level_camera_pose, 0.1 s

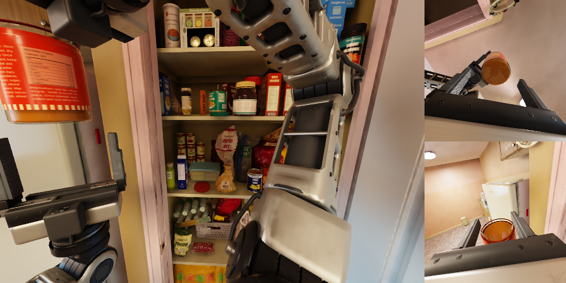R -204 -104 188, -90 7 44, 44 0 90, 66. L -206 44 190, 0 -100 0, -89 0 -46, 103. Camera 1310, 0 21 98, 100 0 0
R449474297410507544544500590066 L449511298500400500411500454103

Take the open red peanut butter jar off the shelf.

R449474297410506544544500590056 L449505297
